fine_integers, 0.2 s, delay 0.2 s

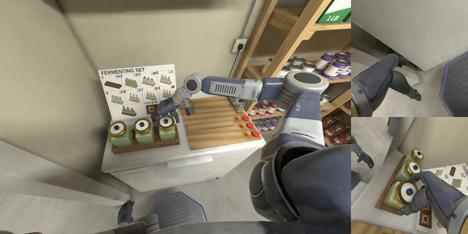R 454 -65 1002, 0 0 -100, 18 98 0, 90, tips 15 -6 124, 23 99 126, 7 100 125, -10 40 66, -21 39 60. L 171 236 521, 0 0 -100, -100 1 0, 96, tips 15 12 123, 21 -106 124, 4 -106 125, -13 -107 122, -28 -104 102. Base. Head -14 52. Camera 105 -20 1483, 60 -15 -79, -25 -97 0
45446,-6485,100183,-2776,-31276,25,9047,1511,-587,12412,2330,9943,12561,669,9978,12543,-956,4032,6566,-2093,3935,5953,17121,23603,52088,-22113,22269,10,9600,1508,1204,12307,2107,-10567,12423,401,-10621,12530,-1250,-10689,12154,-2810,-10438,10221,0,0,0,-2498,9014

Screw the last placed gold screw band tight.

45644,-6393,100164,9644,-29929,-36,9077,1436,-668,12411,2322,9938,12563,671,9979,12544,-957,4013,6510,-2161,3939,5903,17124,23610,52087,-22121,22277,-4,9600,1509,1204,12307,2107,-10566,12423,401,-10620,12530,-1250,-10689,12154,-2810,-10438,10221,2,-5,1,-2485,9003
